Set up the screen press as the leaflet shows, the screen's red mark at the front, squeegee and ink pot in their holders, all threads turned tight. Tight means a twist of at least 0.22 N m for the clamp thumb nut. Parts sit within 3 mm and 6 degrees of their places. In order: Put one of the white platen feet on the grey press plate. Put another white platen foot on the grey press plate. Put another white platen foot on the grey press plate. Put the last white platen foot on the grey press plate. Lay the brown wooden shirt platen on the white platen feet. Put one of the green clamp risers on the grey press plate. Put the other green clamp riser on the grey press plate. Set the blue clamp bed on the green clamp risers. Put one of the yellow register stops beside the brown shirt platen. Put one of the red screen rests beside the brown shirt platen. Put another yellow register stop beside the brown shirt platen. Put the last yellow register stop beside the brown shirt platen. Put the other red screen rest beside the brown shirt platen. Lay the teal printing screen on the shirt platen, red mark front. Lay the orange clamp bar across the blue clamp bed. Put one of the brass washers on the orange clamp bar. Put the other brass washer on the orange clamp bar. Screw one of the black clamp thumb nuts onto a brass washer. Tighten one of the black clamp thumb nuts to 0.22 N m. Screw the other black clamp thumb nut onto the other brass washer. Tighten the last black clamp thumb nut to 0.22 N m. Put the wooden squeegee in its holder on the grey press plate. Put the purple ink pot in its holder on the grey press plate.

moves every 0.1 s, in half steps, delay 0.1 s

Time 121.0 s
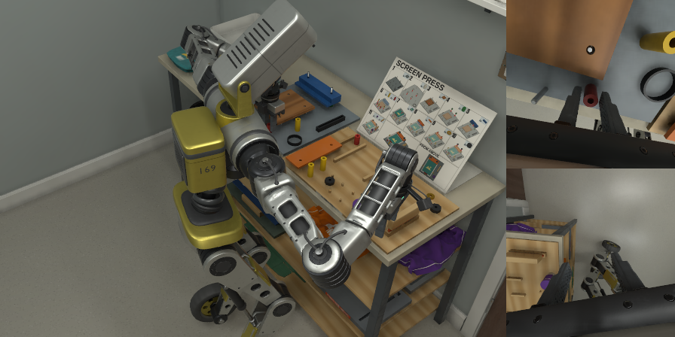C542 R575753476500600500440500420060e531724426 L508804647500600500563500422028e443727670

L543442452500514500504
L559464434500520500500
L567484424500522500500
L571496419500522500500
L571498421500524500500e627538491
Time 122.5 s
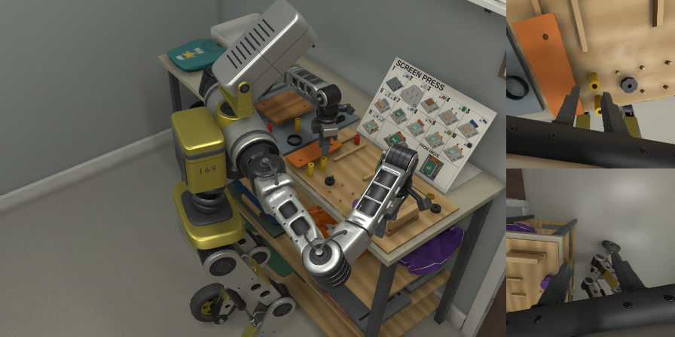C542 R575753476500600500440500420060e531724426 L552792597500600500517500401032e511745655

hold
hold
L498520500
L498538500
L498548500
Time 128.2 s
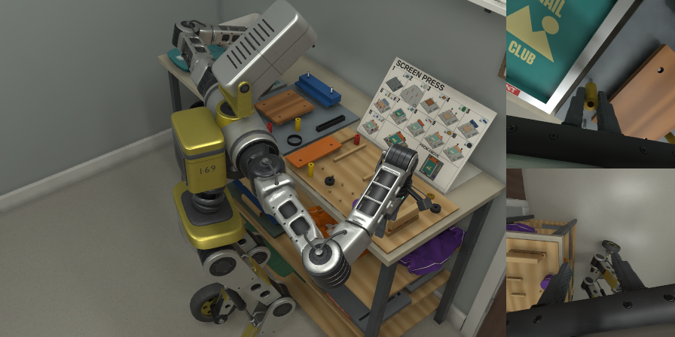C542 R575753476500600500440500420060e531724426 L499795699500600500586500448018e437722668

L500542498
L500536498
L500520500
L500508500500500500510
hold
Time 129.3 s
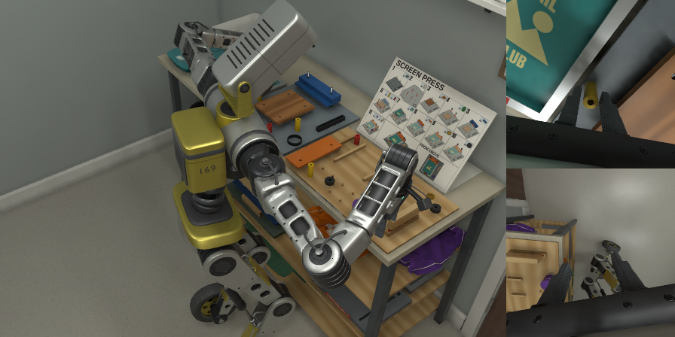C542 R575753476500600500440500420060e531724426 L499801699500600500586500448028e438723668

L529456426500526500500e487500497
L537476406500534500500
L540490401500536500500
L539500397498536500500
L539500397498536500500
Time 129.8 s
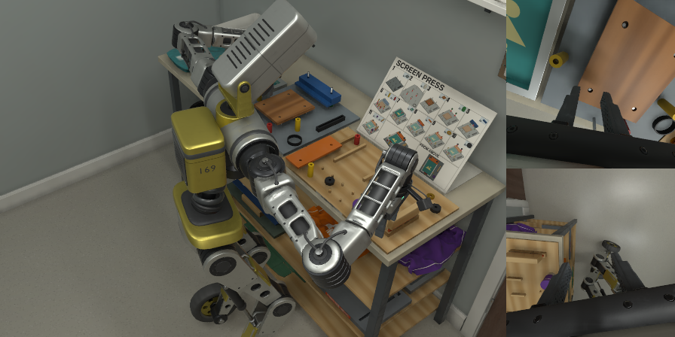C542 R575753476500600500440500420060e531724426 L506792680500600501571500430032e437723668

L539500397498538500500
L540500399500538500500
L539500397500536500500
L539500397498536500500
L540500399498536500500
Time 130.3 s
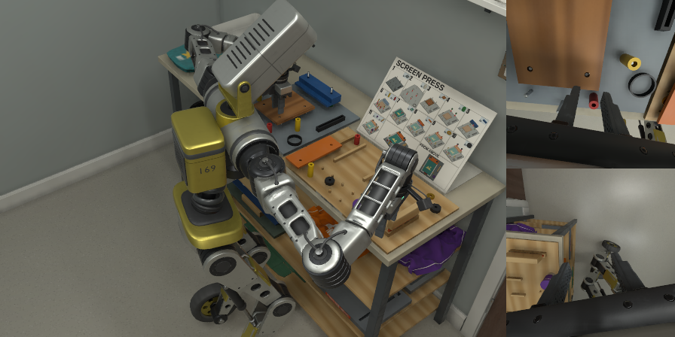C542 R575753476500600500440500420060e531724426 L516791656500600501546501411032e448729671

L540500399500536498500e586530508
L539500397500538498500
L539500397500538500500
L539500397498536500500
L540500399498536500500
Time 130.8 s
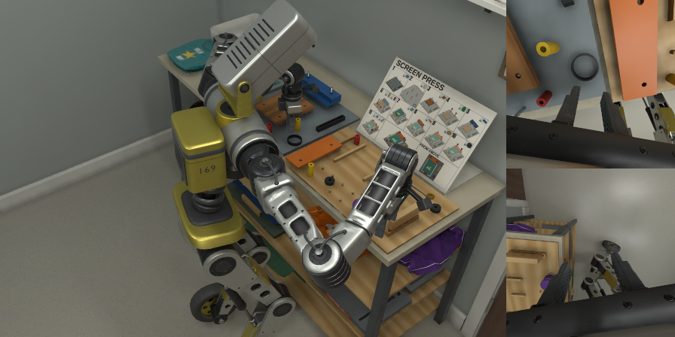C542 R575753476500600500440500420060e531724426 L527791625500600500510500401032e472738672

L540500399500536500500
L540500399500536500500
L539500404500536500500
L534500411500532500500
L524500431498524498500
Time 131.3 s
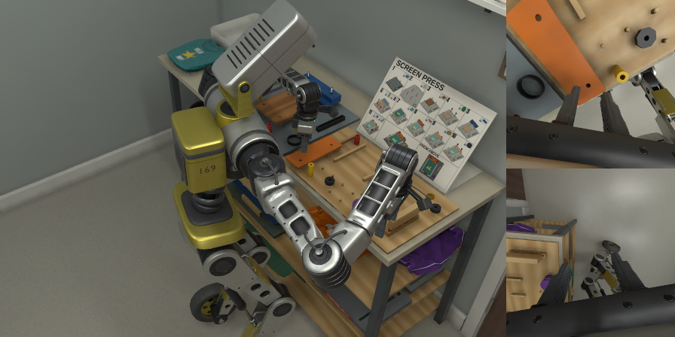C542 R575753476500600500440500420060e531724426 L537791599500600500477500403032e503745661

L517500455498516498500
L508500480500508500500
hold
hold
hold
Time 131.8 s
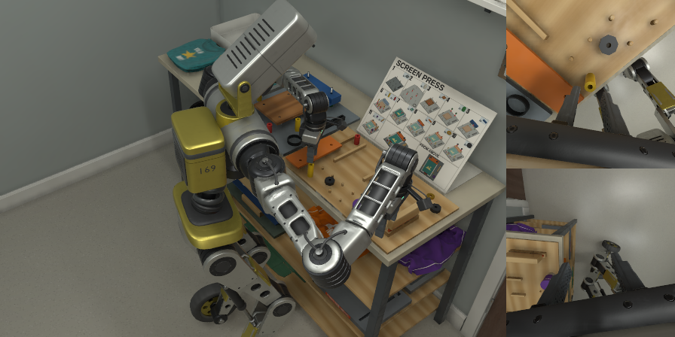C542 R575753476500600500440500420060e531724426 L541791588500600500464500407032e513747653

hold
L502518500
L500538500
L500550500
L500548500
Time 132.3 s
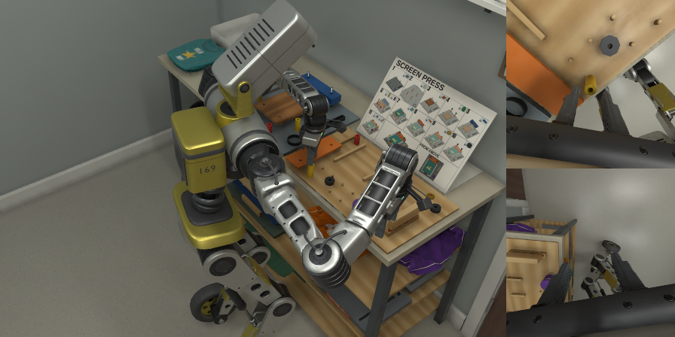C542 R575753476500600500440500420060e531724426 L541795588500600500464500407032e512748653

L500540500
L500530502
L500516500
hold
hold
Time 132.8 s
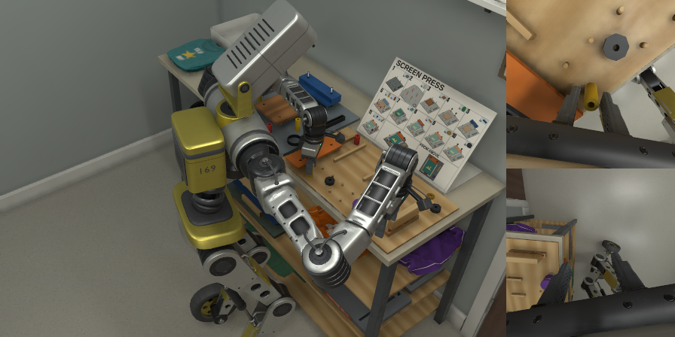C542 R575753476500600500440500420060e531724426 L541805588500600500464500407032e510752653

L500500500500500500480
hold
hold
hold
L500494500
L498468502
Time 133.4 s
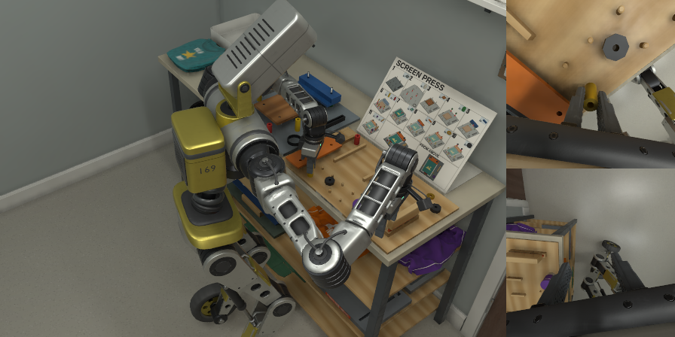C542 R575753476500600500440500420060e531724426 L541805588500600500464500407019e510752653

L494440511500498498500
L482434539500488500500
L465442567498478500500
L455464585498470502500
L449484595500468502500
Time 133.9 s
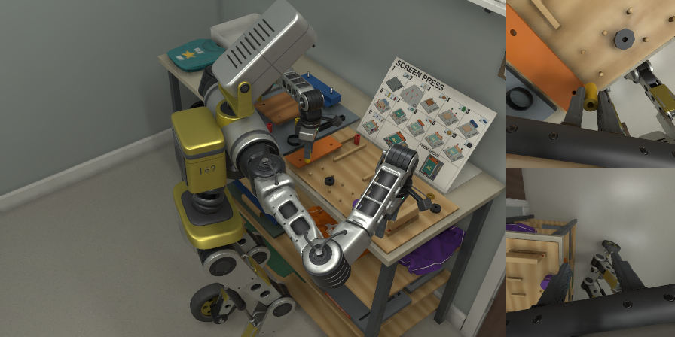C542 R575753476500600500440500420060e531724426 L538792596501600499472500404019e504746660

L448498599500468502500
L446500600500466500500
L443500596500466500500
L440500593502468500500
L438502591502468502500
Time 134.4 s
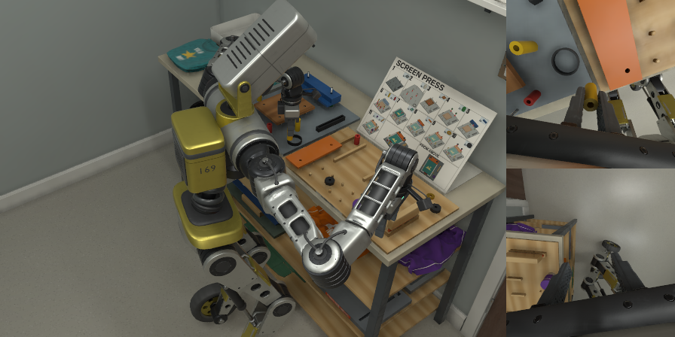C542 R575753476500600500440500420060e531724426 L524790622501600499503499400019e472738672

L434502590500468502500
L431500589500466500500
L431500587500466500500
L429500581500470500500
L434500572500472502500e419458458
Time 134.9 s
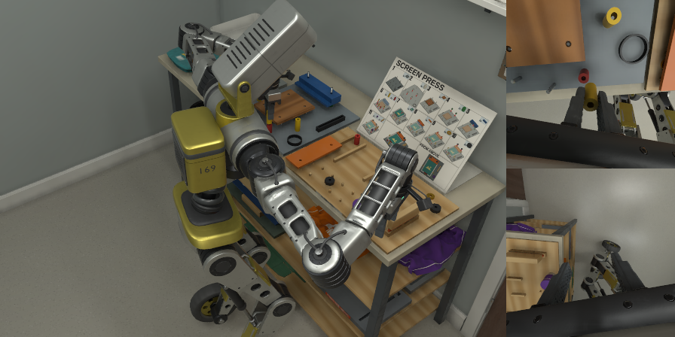C542 R575753476500600500440500420060e531724426 L506790646501600499533499406019e438723668

L448500554500478502500e446476467
L467500536500486500500
L481500518
hold
L500500500
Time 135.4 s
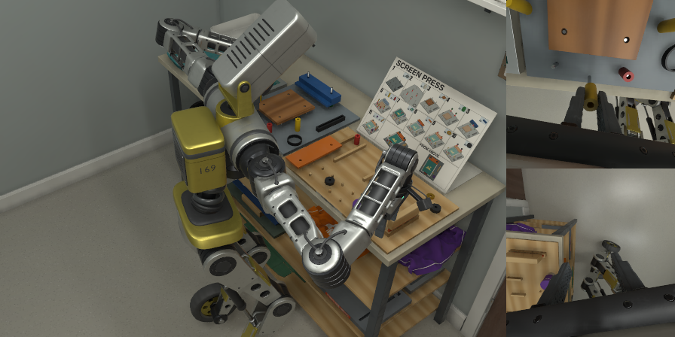C542 R575753476500600500440500420060e531724426 L494790658501600499548499412019e424716660

hold
L502500500500498500500
L500500500
L500504500
L500512500
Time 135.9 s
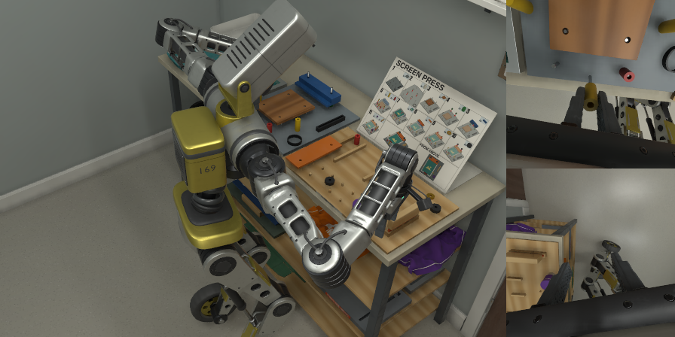C542 R575753476500600500440500420060e531724426 L494790658500600499549499413019e424716660

L500518500
L500518502
L500516500
L500514500
L500510500
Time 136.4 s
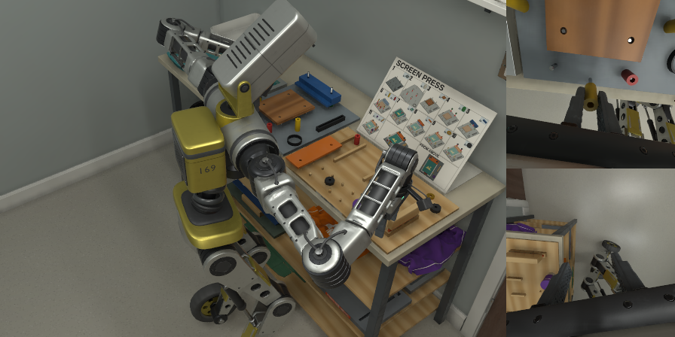C542 R575753476500600500440500420060e531724426 L494794658500600499549499413019e425716661

hold
hold
hold
L500518500
L500536500
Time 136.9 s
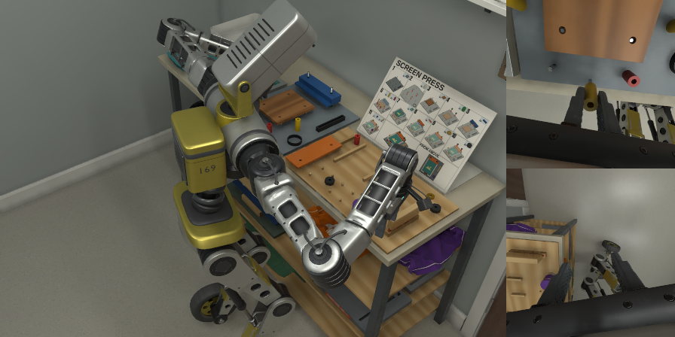C542 R575753476500600500440500420060e531724426 L494795658501600500549499413019e426717662

L500542500
L500536500
L500520500
L500506500500500500510
L500502500500500500509
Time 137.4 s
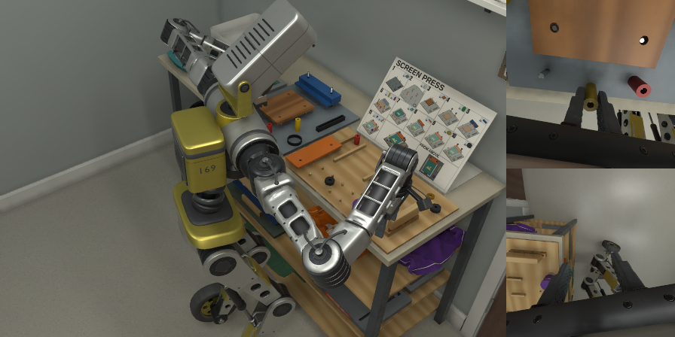C542 R575753476500600500440500420060e531724426 L494804658500600499549499413021e429718664

hold
hold
L500494500
L500468500
L508440498500500500504
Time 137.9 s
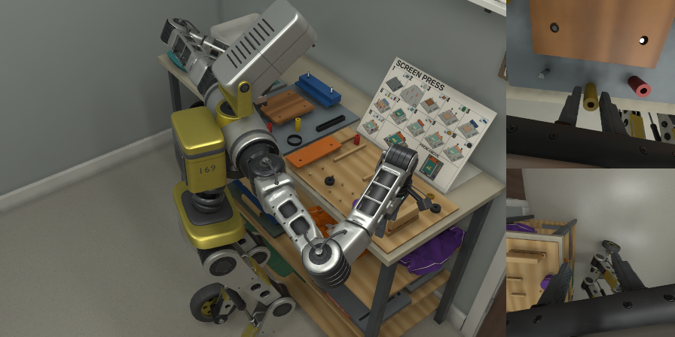C542 R575753476500600500440500420060e531724426 L494803658500600499549499413028e429718664

L541438489502502500500
L577452477500506500500
L600474472500506500500
L606490469500506500500
L608498469500506500500
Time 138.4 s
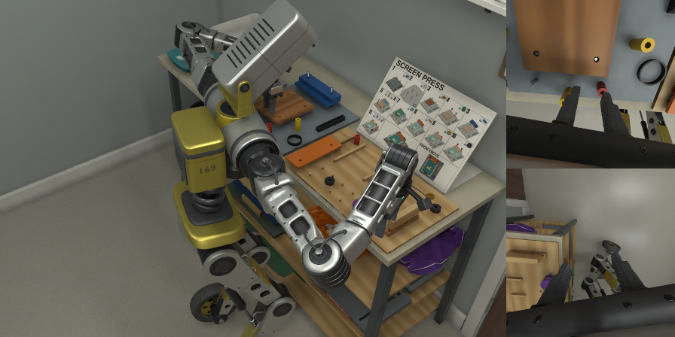C542 R575753476500600500440500420060e531724426 L511791654500600500546500411032e438723668

L610500468500506500500
L610502468500506500500e623542508
L610500468500506500500e618530499
L608500469
L608500469502506500500
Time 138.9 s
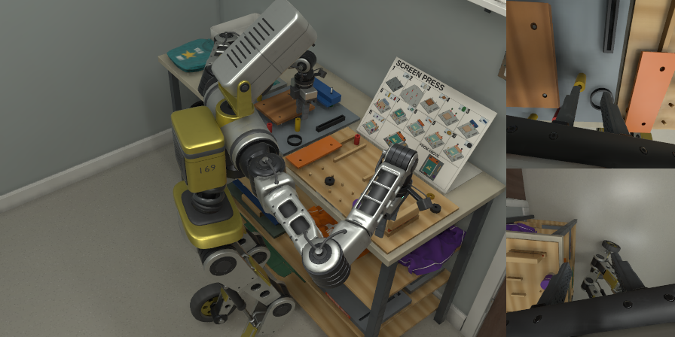C542 R575753476500600500440500420060e531724426 L540791645500600499541500409032e470736673

L608500469502506498500
L608500469500506498500
L608500469500506498500
L608502469500506498500
L602506472502506500500
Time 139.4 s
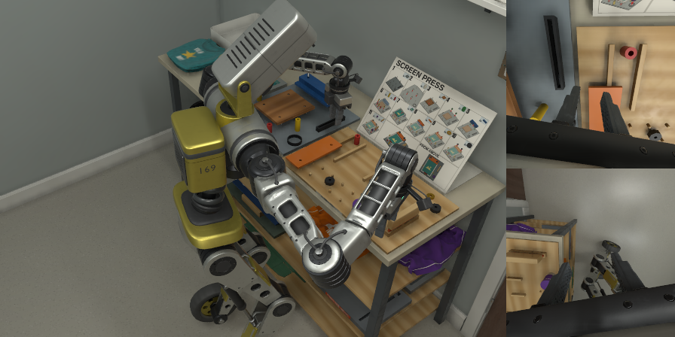C542 R575753476500600500440500420060e531724426 L569791636500600499536500407032e499741664

L593514474502506500500
L566520482
L537526492
L514518499
hold
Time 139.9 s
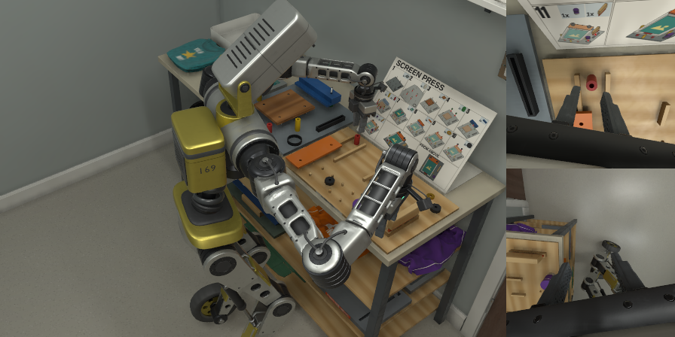C542 R575753476500600500440500420060e531724426 L587795631499600500533500406032e517741650

hold
hold
L500524500
L500546500
L498550500500502500500
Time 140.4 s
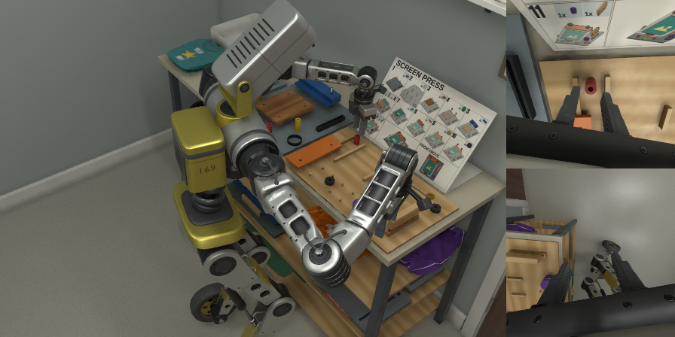C542 R575753476500600500440500420060e531724426 L587799631500600500533500406032e517742650

L498538500
L500522500
hold
hold
L500500498500500498480
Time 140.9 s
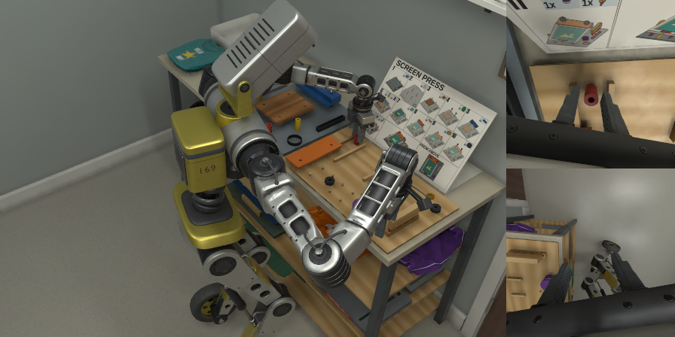C542 R575753476500600500440500420060e531724426 L587805631500600500532500405032e517746649

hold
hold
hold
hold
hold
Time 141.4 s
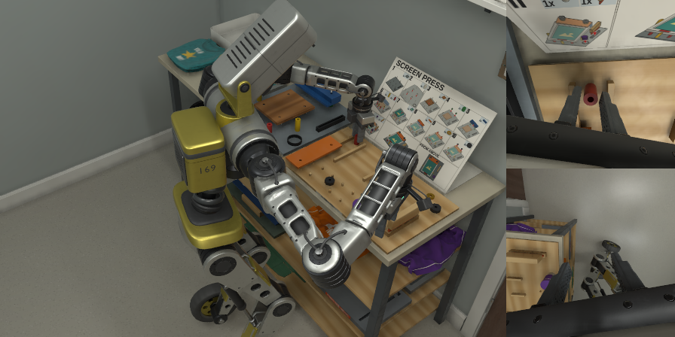C542 R575753476500600500440500420060e531724426 L587805631501600500532500405018e517746649

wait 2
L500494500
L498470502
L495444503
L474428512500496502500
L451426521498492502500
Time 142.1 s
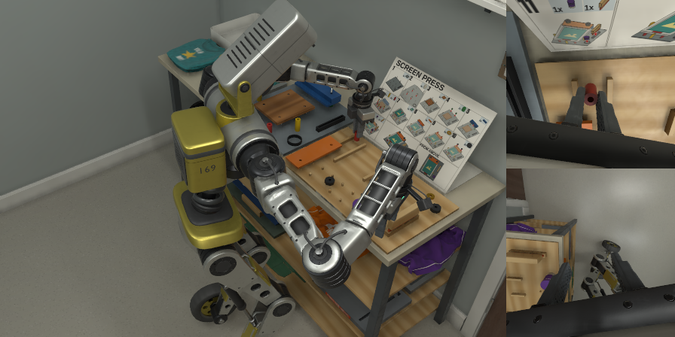C542 R575753476500600500440500420060e531724426 L586799631501600500532500405018e516743651

L428446534498488500500
L413472541500486500500
L405490543500486502500
L403498542498486502500
L401502544498486502500
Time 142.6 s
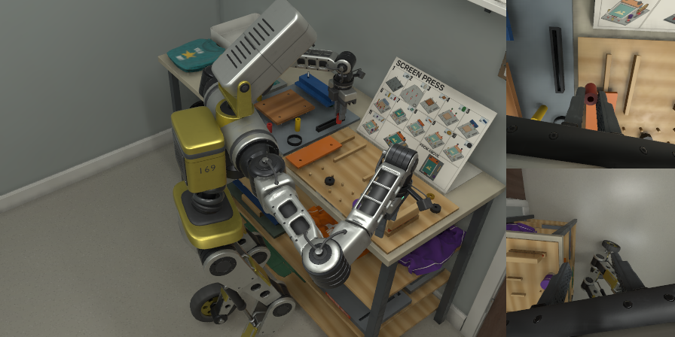C542 R575753476500600500440500420060e531724426 L567787640501600500542500409018e499739664

L401502544500484502500
L403502543500484502500
L403502543498486500500
L403502543498486500500
L405500543500484500500
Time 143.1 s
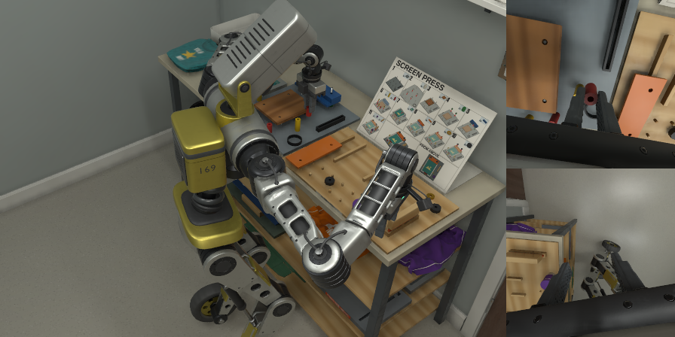C542 R575753476500600500440500420060e531724426 L541788652501600500554500416018e472736673

L405500543500484502500
L405500543500486502500
L403502543500486500500
L403500543500486500500
L403500543498486502500
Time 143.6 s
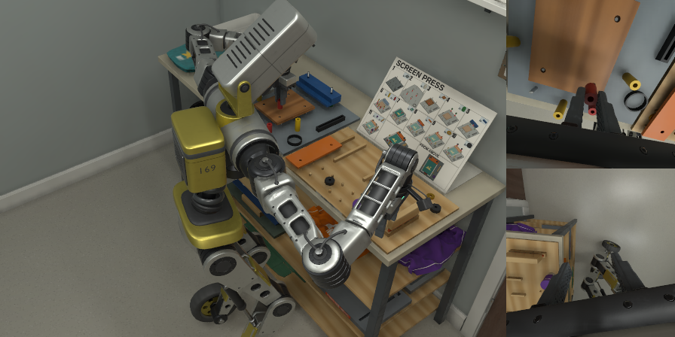C542 R575753476500600500440500420060e531724426 L516788663501600500565500424018e444726670

L407504543498486502500e417462459
L412512539500486500500
L424518535500488500500
L448526524500492502500
L474528512
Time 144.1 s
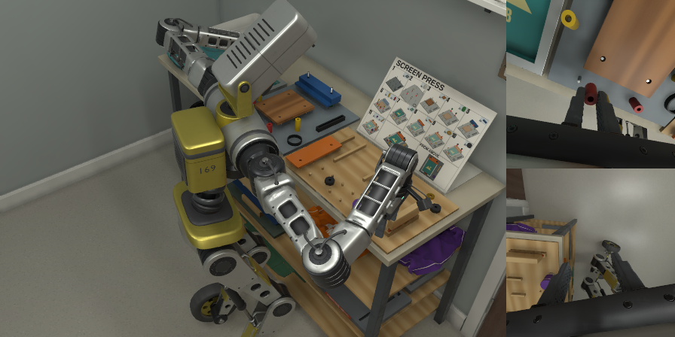C542 R575753476500600500440500420060e531724426 L492790674500600499574499433018e424716660

L491518504502498500500
hold
L500500500500500500500
hold
L500502500
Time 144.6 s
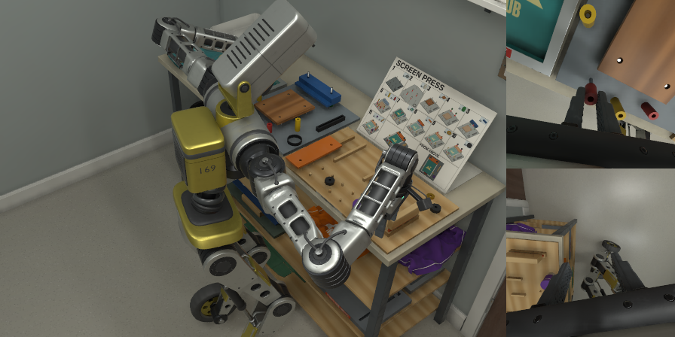C542 R575753476500600500440500420060e531724426 L488794676500600500575500434018e422715659

L502508498
L502514498
L502516500
L500516500
L500514500
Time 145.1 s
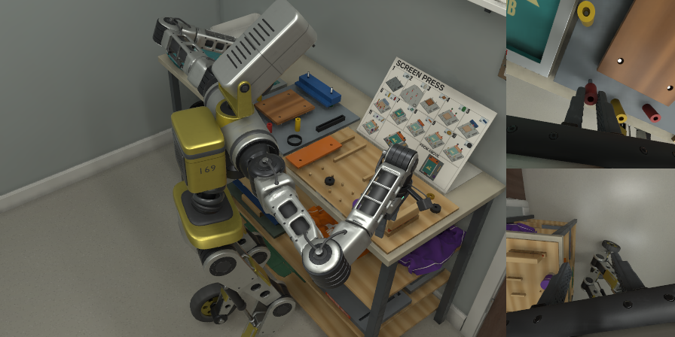C542 R575753476500600500440500420060e531724426 L488796676500600500575500434018e423715660

L500512500
L500508500
hold
hold
hold
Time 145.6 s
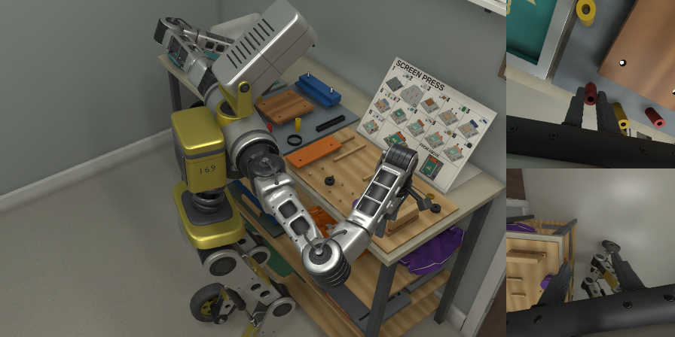C542 R575753476500600500440500420060e531724426 L488799676500600500575500434018e424715660

L500512500
L500524500
L500526500
L500522500
L500512500
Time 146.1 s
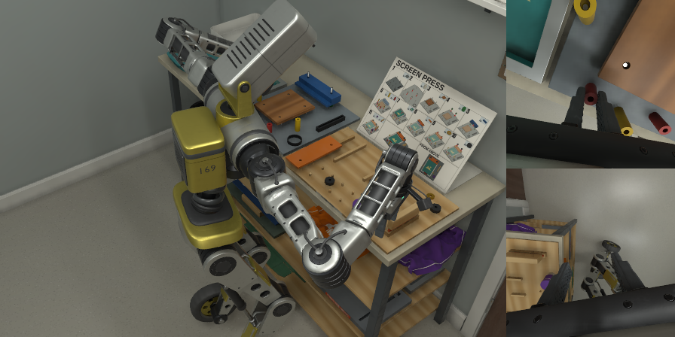C542 R575753476500600500440500420060e531724426 L488803676500600500575500434018e425716661

L500504500500500500510
hold
hold
hold
L500494500
L498472502500498500500
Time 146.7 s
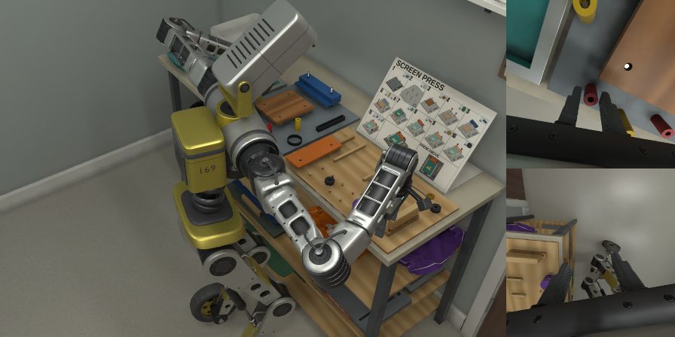C542 R575753476500600500440500420060e531724426 L488804676500600500575500434028e426716662

L495450507500490500504
L478448523500468500500e473492479
L462460541500446500500e466492475
L454478551500434500500
L452492553500432500500
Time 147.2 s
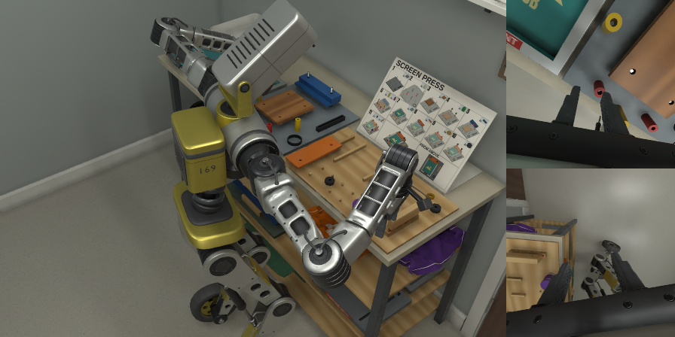C542 R575753476500600500440500420060e531724426 L484794681500600500588500452032e420714657

L452498553500432500500
L450500554500432500500
L450500554500430500500
L452502551500432500500e495500495
L455504549500436500500e498504498
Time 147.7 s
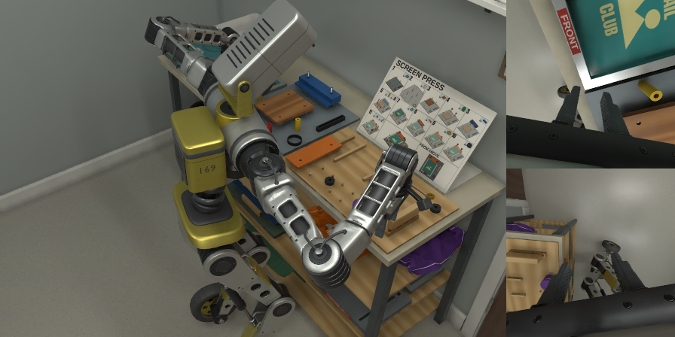C542 R575753476500600500440500420060e531724426 L471793695500600500599500515032e417712654

L460508543500444502500e500506502
L472512533500460502500
L484516520500476500500
L491512508500488500500
hold
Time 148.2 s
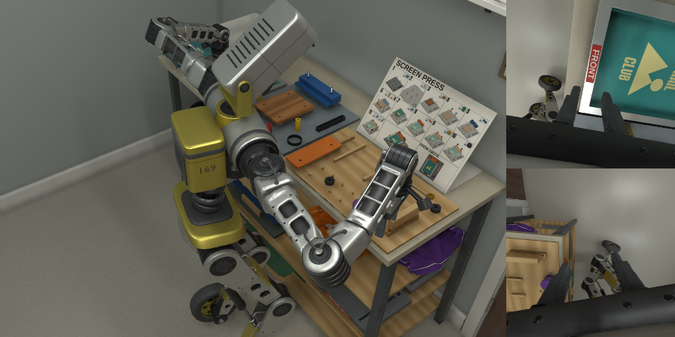C542 R575753476500600500440500420060e531724426 L462796705500600499583500556032e418713655

hold
hold
L500526500
L500552500
L500562500502500500500
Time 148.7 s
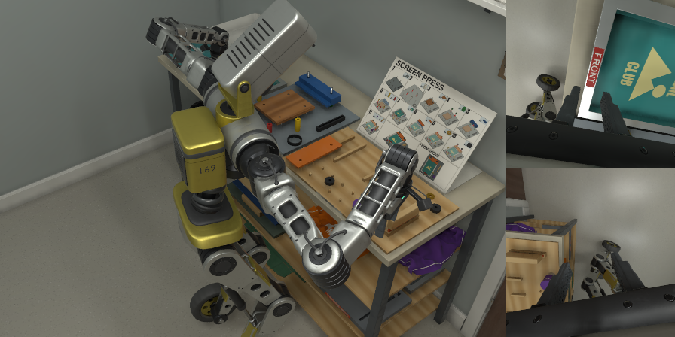C542 R575753476500600500440500420060e531724426 L462800705500600499582500557032e419713656

L500556500
L500546498
L500534500
L500520500
hold
